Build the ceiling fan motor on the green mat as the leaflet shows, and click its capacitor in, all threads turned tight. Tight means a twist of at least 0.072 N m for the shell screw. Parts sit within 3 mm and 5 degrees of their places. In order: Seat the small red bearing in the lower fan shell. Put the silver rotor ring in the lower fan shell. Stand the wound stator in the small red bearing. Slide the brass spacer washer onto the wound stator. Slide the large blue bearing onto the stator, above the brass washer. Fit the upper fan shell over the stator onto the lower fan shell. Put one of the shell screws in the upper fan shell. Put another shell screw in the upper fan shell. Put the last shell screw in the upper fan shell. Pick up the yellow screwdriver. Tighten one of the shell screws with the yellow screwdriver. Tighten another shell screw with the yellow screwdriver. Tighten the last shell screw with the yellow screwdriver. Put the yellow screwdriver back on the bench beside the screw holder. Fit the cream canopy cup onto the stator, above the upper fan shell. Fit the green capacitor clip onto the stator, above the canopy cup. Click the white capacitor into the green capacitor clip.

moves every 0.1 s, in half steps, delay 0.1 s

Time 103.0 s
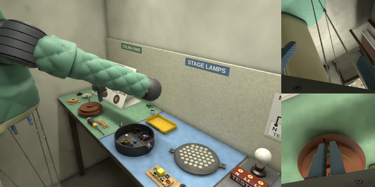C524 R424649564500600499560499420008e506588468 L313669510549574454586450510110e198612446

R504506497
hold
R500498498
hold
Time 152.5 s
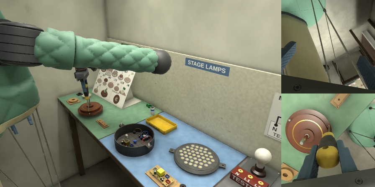C524 R410616534505600500492500400031e517556473 L313669509549574454586450510110e198612446

R499502496500614500500
R500502498500610500500
R502502498500612502500
R501502496500612502500
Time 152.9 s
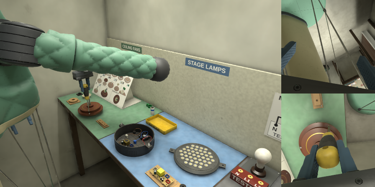C524 R410616534504600496421500438031e516564471 L313669510549574454586450510110e198612446

R501502496500612502500e495540479
R499502496500614502500
R500502498500614500500
R500502498500612500500
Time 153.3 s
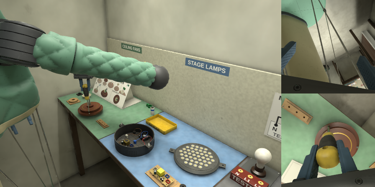C524 R410616534500600495401500514031e514573467 L313669509549574454586450510110e198612446

R502502498500614502500e492542475
R501502496500612502500
R501502496500612500500
R499500496500604500500
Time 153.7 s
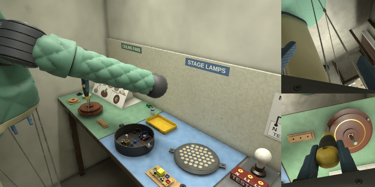C524 R410616534496600497442500582031e513581463 L313669509549574454586450510110e198612446

R499490496500568500500e493518493
R499478496500522500500e512470510
R502476498500476500500e522440521
R502484498500444500500e519448519
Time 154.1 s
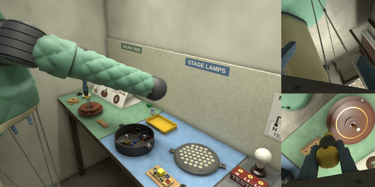C524 R410614534496600499476500597031e512584462 L313669510549574454586450510110e198612446

R501492496500430500500e510466515
R499492496500416500500e507468517
R500492498500400500500e509462519
R502490498500388500500
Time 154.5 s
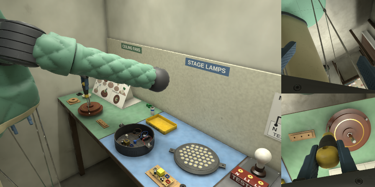C524 R410612534497600497427500569031e515575465 L313669510549574454586450510110e198612446

R501490496500386500500
R499490496500386500500
R500492498500388500500
R500494498500386500500e505460519
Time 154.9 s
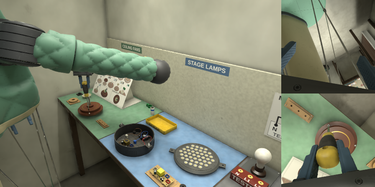C524 R410611534500600496400500492031e516566469 L313669510549574454586450510110e198612446

R502494498500386500500
R501494496500384500500
R501498496500386500500
R502498498500384500500e504462512
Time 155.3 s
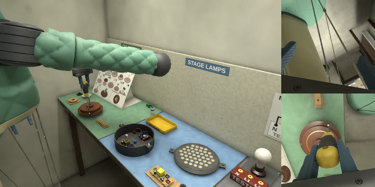C524 R410611534503600497439500421031e517559473 L313669510549574454586450510110e198612446

R502496498500384500500
R500496498500382500500
R499496496500384500500
R499498496502386500500e507462503
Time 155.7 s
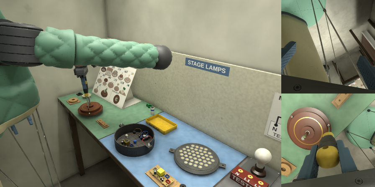C524 R410611534505600500518500402031e518551474 L313669509549574454586450510110e198612446

R502496498502384500500
R502496498500384500500
R501496496500386500500
R502496498500390500500
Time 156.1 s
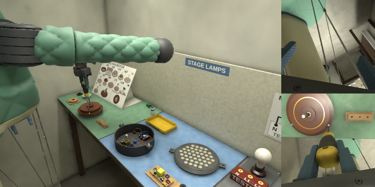C524 R410611534503600504585500447031e519543475 L313669509549574454586450510110e198612446

R502498498500388500500
R500498498500388500500e506470499
R499498496500412500500
R501496496500456500500
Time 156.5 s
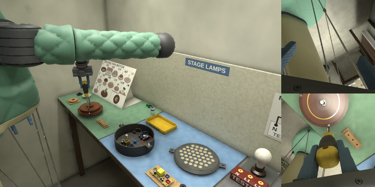C524 R410611534499600505597500524031e521538474 L313669509549574454586450510110e198612446

hold
hold
R500498498500500500500
hold
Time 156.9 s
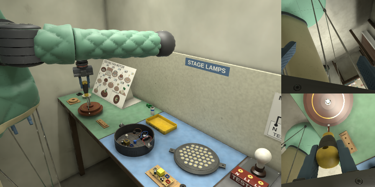C524 R410611534499600504594500534031e521536474 L313669509549574454586450510110e198612446

hold
R502500498
R502506498
R502514498
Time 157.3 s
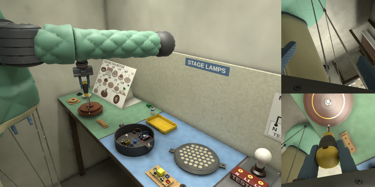C524 R410611534499600504594500534031e521536474 L313669510549574454586450510110e198612446

R500520498
R500520498
R499518496502506500500
R501510496502544502500
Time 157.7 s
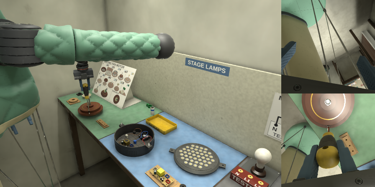C524 R410616534499600504594500533031e520539474 L313669509549574454586450510110e198612446

R501502496500584502500
R500502498500608502500e492534501
R500502498500614502500
R500502498500616502500
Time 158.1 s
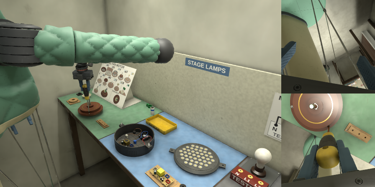C524 R410616534502600505596499474031e520544474 L313669509549574454586450510110e198612446

R500502498500616502500
R499502496500616502500
R499502496502616502500e493540495
R499502496502616502500
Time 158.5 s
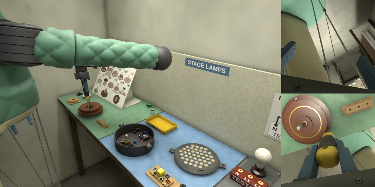C524 R410616534505600502545500411031e518552474 L313669510549574454586450510110e198612446

R500502498500616502500
R500502498500618502500
R502502498502618502500
R501502496502618502500e493542483
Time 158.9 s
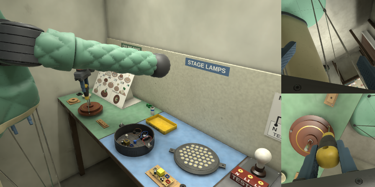C524 R410616534505600498464500407031e516560473 L313669510549574454586450510110e198612446

R502502498502622502500
R500502498502622502500
R500502498502622502500
R500502498502624502500e492546477
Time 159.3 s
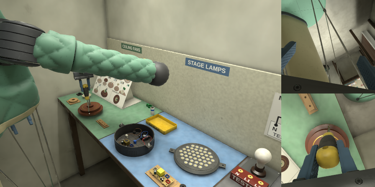C524 R410616534502600495406500466031e515569469 L313669509549574454586450510110e198612446

R500502498502624502500
R500502498502622502500
R500502498502622502500e490546475
R502502498500624502500
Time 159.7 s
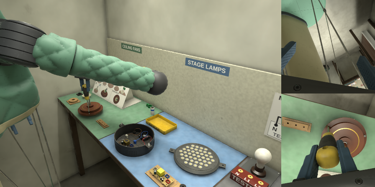C524 R410616534498600496415500552031e513578465 L313669509549574454586450510110e198612446

R502502498500622502500
R500498498500602500500e489532483
R500486498500558500500e506488501
R500476498500504500500e517456516
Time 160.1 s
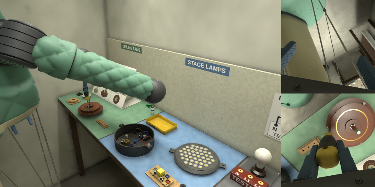C524 R410616534495600499476500597031e510587461 L313669509549574454586450510110e198612446

R501476496500442500500e518448521
R499486496500402500500e516452522
R501490496500386500500e512456522
R502490498500384500500e510456523
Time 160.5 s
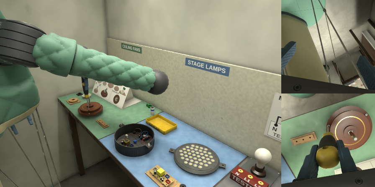C524 R410613534497600497435500576031e514578464 L313669510549574454586450510110e198612446

R502490498500386500500e507458521
R500490498500384500500e506458523
R499490496500384500500e505460521
R501492496500386500500e505462517
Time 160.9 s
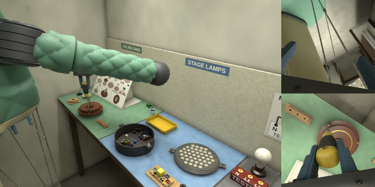C524 R410612534500600495400500503031e515568469 L313669509549574454586450510110e198612446

R502494498500384500500e506462515
R502496498500386500500
R502496498500386500500
R499496496500384500500
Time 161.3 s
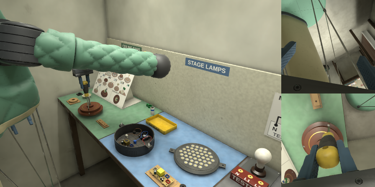C524 R410611534504600497431500427031e516561472 L313669509549574454586450510110e198612446

R500496498500386500500e508462509
R502496498500384500500
R502498498500384500500
R501498496500384500500
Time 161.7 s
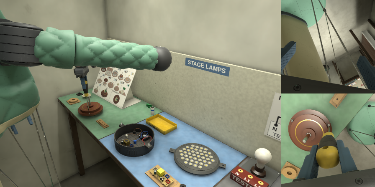C524 R410611534505600500507500400031e518553474 L313669510549574454586450510110e198612446

R499496496502384500500e508464501
R500496498502386500500
R500496498500386500500
R502498498498388500500
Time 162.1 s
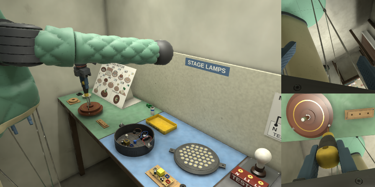C524 R410611534503600504580500439031e519546474 L313669509549574454586450510110e198612446

R502496498500392500500
R502498498500392500500e506468499
R499496496500396500500
R499496496500434500500
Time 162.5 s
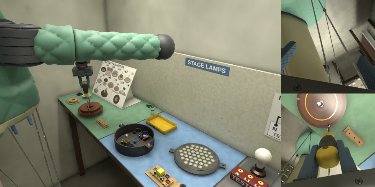C524 R410611534500600505599500515031e520539474 L313669509549574454586450510110e198612446

R501496496500476502500
R502498498
hold
hold
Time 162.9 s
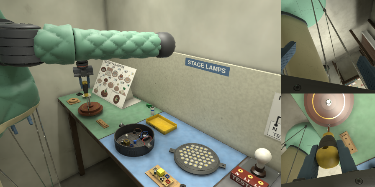C524 R410611534498600504594501534031e521537474 L313669509549574454586450510110e198612446

R502500498
R501506496
R501514496502500498500
R501520496
R499522496
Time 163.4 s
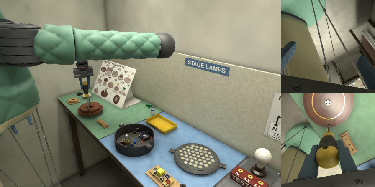C524 R410613534498600505594500534031e521538474 L313669510549574454586450510110e198612446

R500520498
hold
hold
R501502496498500500500
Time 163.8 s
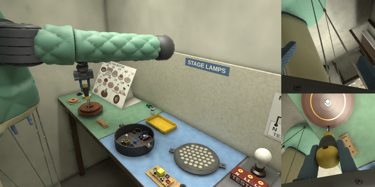C524 R410616534499600505594499534031e520540474 L313669509549574454586450510110e198612446

hold
R501502496496500499500
hold
R501502494496500499500
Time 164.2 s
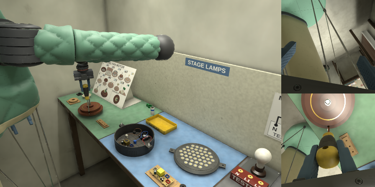C524 R410616534499600504594500534031e520540474 L313669510549574454586450510110e198612446

R501502494496508499500
R501502494494546499500
R501502494494588501500e494522503
R501502494496610501500
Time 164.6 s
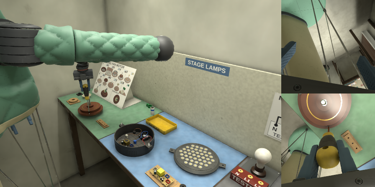C524 R410616534500600504599500513031e520541474 L313669510549574454586450510110e198612446

R499502492496616501500
R499502492496618503500
R499502494497618505500
R497504494497618505500
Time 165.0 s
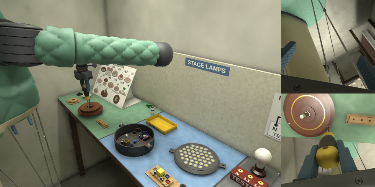C524 R410616534503600503576500435031e519548474 L313669510549574454586450510110e198612446

R497504494499618504500e494542491
R495504497499618506500
R497504496501618506500
R496504499501618506500
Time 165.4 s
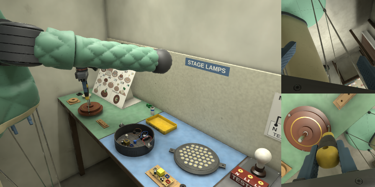C524 R410616534504600500502500400031e518555473 L313669509549574454586450510110e198612446

R498504498503616506500e495544481
R498504498503616504500
R498504498505616503500
R498504500505616503500
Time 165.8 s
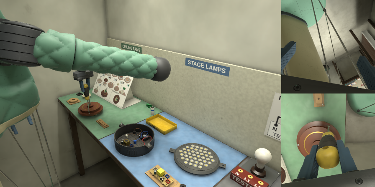C524 R410616534502600497427500432031e516564470 L313669509549574454586450510110e198612446

R500504500505616503500e493544479
R500504500504616501500
R500504500504618501500
R500504500504616499500
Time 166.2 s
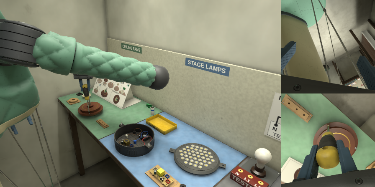C524 R410616534500600497400500508031e515573467 L313669509549574454586450510110e198612446

R502504500504618499500
R502504498504618499500e485546480
R502504498504618499500
R502502498504612497500
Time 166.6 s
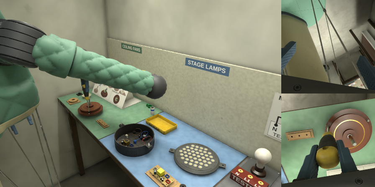C524 R410617534498600498439500580031e512582463 L313669509549574454586450510110e198612446

R502492498502576498500e496508499
R502478498502528498500e515462516
R504476497502464500500e520442521
R502484498500416500500e519450517
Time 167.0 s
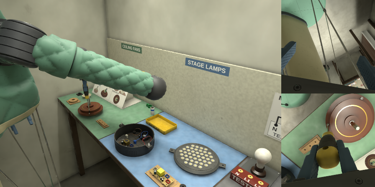C524 R410614534499600500474500597031e511584463 L313669510549574454586450510110e198612446

R499488496500392500500e515452516
R499490496500386500500e513454516
R500490498500386500500e511456517
R502492498500386500500e509458517
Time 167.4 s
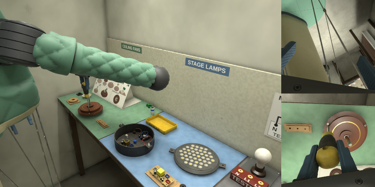C524 R410613534499600499414500551031e515573466 L313669509549574454586450510110e198612446

R502490498500384500500
R500492498500386500500
R499492496500386500500
R499494496500384500500
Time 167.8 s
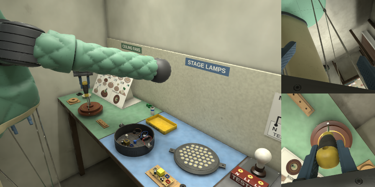C524 R410611534500600499405500470031e517565469 L313669510549574454586450510110e198612446

R501496496500386498500e506460513
R502498498500386498500
R500496498500384500500
R499498496500386500500
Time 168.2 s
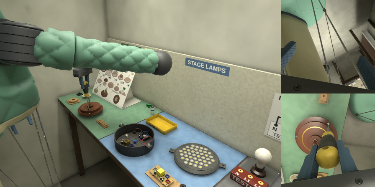C524 R410611534502600499458500409031e518557472 L313669509549574454586450510110e198612446

R501496496500384500500e506462509
R501496496500386500500
R502496498500384500500
R500496498500386500500
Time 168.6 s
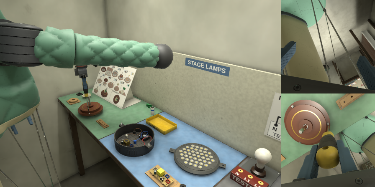C524 R410611534502600500541500409031e519550473 L313669510549574454586450510110e198612446

R499498496500386500500e505466505
R501496496500382500500
R501496496500382500500
R502498498500386500500
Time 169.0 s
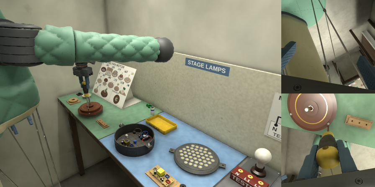C524 R410611534501600501595499470031e520543475 L313669510549574454586450510110e198612446

R500498498500390500500
R502496498500422500500
R499496496500466502500
hold
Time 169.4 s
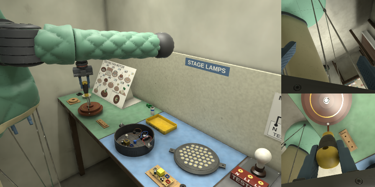C524 R410611534500600501594499533031e520538475 L313669510549574454586450510110e198612446

hold
R502502498
R502506498
R501514496502500500500e496504503
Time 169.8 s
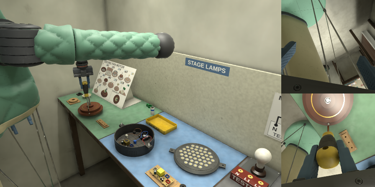C524 R410612534499600501594500534031e520538475 L313669509549574454586450510110e198612446

R499520496
R499522496
R502518498500508500500
R502510498500546500500
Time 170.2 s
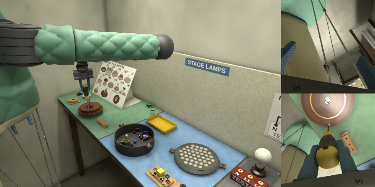C524 R410616534500600502594499533031e520540475 L313669510549574454586450510110e198612446

R499502496500588502500
R499502496500612502500
R500502498500614502500
R500502498500616502500e495538495
